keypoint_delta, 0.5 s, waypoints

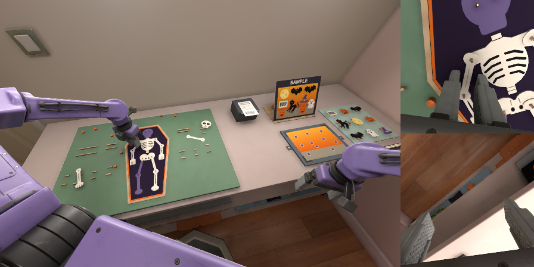R 390 511 172, 0 100 0, -96 0 28, 94. L -310 568 410, 0 100 0, 94 0 -34, 22. Base. Head 16 50. Camera 1410, 0 77 64, 100 0 0

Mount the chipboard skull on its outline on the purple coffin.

R500500500 L500476499500501500500501500 B500500500
